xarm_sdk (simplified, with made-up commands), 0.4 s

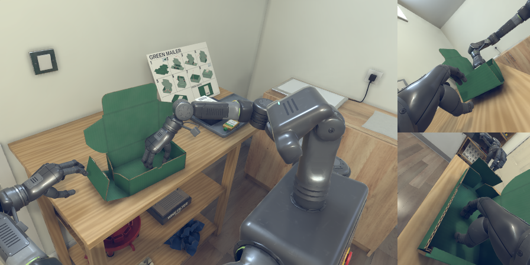R 559 -44 878, 4 1 -100, 16 99 1, 42, tips 15 18 124, 23 75 125, 6 75 125, -10 41 67, -21 39 60. L 613 229 934, 4 -76 -65, -3 65 -76, 52, tips 15 -13 124, 24 -80 125, 6 -80 125, -10 -41 66, -21 -39 59. Base. Camera 10 451 1531, 50 -66 -56, -75 -65 9
right.set_servo_cartesian([559.1, -43.7, 877.7, 179.2, 1.9, 170.5])
right.set_gripper_position(374)
right.move_thumb(15.0, 18.1, 124.1)
right.move_index(23.3, 75.4, 125.3)
right.move_middle(6.4, 75.4, 125.3)
right.move_ring(-9.7, 40.6, 66.6)
right.move_little(-20.9, 38.6, 59.7)
left.set_servo_cartesian([612.6, 229.1, 934.3, -130.5, 0.3, -177.3])
left.set_gripper_position(457)
left.move_thumb(14.8, -13.4, 124.0)
left.move_index(23.9, -80.0, 125.2)
left.move_middle(6.1, -80.0, 125.1)
left.move_ring(-9.9, -40.6, 65.8)
left.move_little(-21.0, -38.9, 59.4)
base.move(0.0, 0.0, 0.0)

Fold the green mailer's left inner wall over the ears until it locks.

right.set_servo_cartesian([558.4, -43.9, 868.6, 178.7, 1.7, 170.6])
right.set_gripper_position(367)
right.move_thumb(15.8, 18.8, 124.9)
right.move_index(23.2, 75.3, 125.4)
right.move_middle(6.5, 75.9, 125.3)
right.move_ring(-9.8, 40.6, 66.4)
right.move_little(-20.7, 38.6, 59.8)
left.set_servo_cartesian([608.5, 203.2, 903.0, -121.0, -0.2, -176.7])
left.set_gripper_position(460)
left.move_thumb(14.9, -13.5, 124.0)
left.move_index(24.1, -80.2, 125.5)
left.move_ring(-9.9, -40.4, 65.2)
left.move_little(-20.6, -38.9, 59.6)
